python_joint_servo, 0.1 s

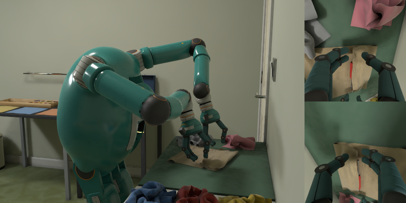R joints 69 41 -72 120 51 -96 -76, 403 -94 862, 33 -10 -94, -91 23 -34, 30, tips 0 -24 146, 12 23 147, -12 23 147. L joints 105 49 -115 115 -116 47 86, 454 111 864, 33 -8 -94, 91 -23 34, 30, tips 0 24 146, 12 -23 146, -12 -23 147. Torso joints 487. Base. Camera 572 -1354 1299, -27 95 -17, 96 27 -1
right.servo_j([1.204, 0.718, -1.251, 2.087, 0.890, -1.674, -1.333])
right.gripper.move(0.030)
right.move_thumb(0.000, -0.024, 0.146)
right.move_index(0.012, 0.023, 0.147)
right.move_middle(-0.012, 0.023, 0.147)
left.servo_j([1.828, 0.852, -2.008, 2.000, -2.027, 0.817, 1.499])
left.gripper.move(0.030)
left.move_thumb(0.000, 0.024, 0.146)
left.move_index(0.012, -0.023, 0.146)
left.move_middle(-0.012, -0.023, 0.147)
torso.move(0.487)
base.move(0.000, 0.000, 0.000)

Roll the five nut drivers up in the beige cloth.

right.servo_j([1.211, 0.710, -1.221, 2.098, 0.961, -1.694, -1.327])
right.gripper.move(0.020)
right.move_thumb(0.000, -0.019, 0.146)
right.move_index(0.012, 0.018, 0.147)
right.move_middle(-0.012, 0.018, 0.147)
left.servo_j([1.855, 0.854, -2.000, 2.027, -1.949, 0.840, 1.471])
left.gripper.move(0.020)
left.move_thumb(0.000, 0.019, 0.146)
left.move_index(0.012, -0.018, 0.146)
left.move_middle(-0.012, -0.018, 0.147)
